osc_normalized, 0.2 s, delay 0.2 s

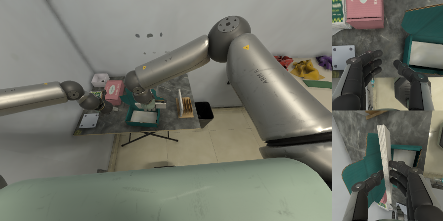R 533 59 207, 45 -4 -89, -89 7 -45, 7, tips 0 -14 145, 23 11 147, 0 11 147, -23 11 147. L 545 317 151, 41 2 -91, -12 -99 -8, 26, tips 0 23 145, 23 -20 146, 0 -21 146, -23 -21 147. Camera 125 -2 752, 54 -4 -84, -8 -100 0

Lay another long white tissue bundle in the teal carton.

[0.021, 0.127, -0.024, 0.000, -0.020, -0.025, 1.00, 0.000, 0.000, 0.000, 0.000, 0.000, 0.000, 0.000, 0.000, 0.000, 0.000, 0.000, 0.000, 0.000, 0.000, 0.000, 0.000, 0.000, 0.000, 0.59, 0.000, 0.000, 0.000, 0.000, 0.000, 0.000, 0.000, 0.000, 0.000, 0.000, 0.000, 0.000]
